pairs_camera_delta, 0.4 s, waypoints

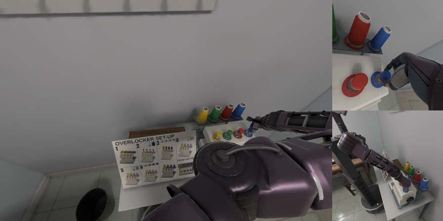R 467 100 604, 0 69 72, 57 -59 57, 11, tips 6 22 104, 16 54 105, 5 38 53, -8 36 47, -18 35 43. Base. Head -45 46. Camera 751, 0 -69 -72

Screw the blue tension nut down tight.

position x=+0 y=+0 z=+0 rotation rx=-0.1 ry=-1.0 rz=-0.9 grip=+29 thumb thumb_x=+6 thumb_y=-26 thumb_z=-1 index index_x=-2 index_y=+27 index_z=-1 middle middle_x=+0 middle_y=-1 middle_z=+5 ring ring_x=+0 ring_y=-1 ring_z=+3 little little_x=+0 little_y=-2 little_z=+4 | base forward=+0 left=+0 turn_left=+0.0 | head pan=+0.1 tilt=+0.0
